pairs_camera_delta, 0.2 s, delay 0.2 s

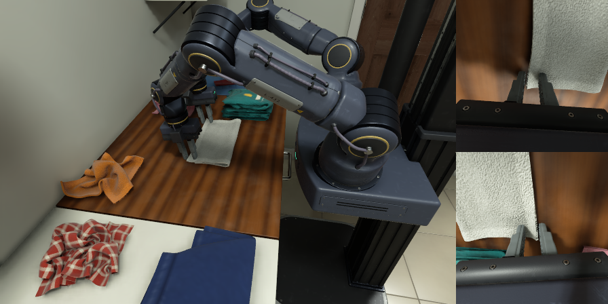R -80 -124 1048, 20 80 56, -96 4 28, 21. L -121 9 875, 20 80 57, 96 -4 -28, 21. Base. Camera 1349, -3 -80 -61

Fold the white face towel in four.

R: position x=+4 y=+2 z=+0 rotation rx=+0.0 ry=+0.2 rz=-0.1 grip=-13 | L: position x=+4 y=+2 z=+1 rotation rx=-0.1 ry=+0.1 rz=-0.1 grip=-12 | base forward=+0 left=+0 turn_left=+0.0
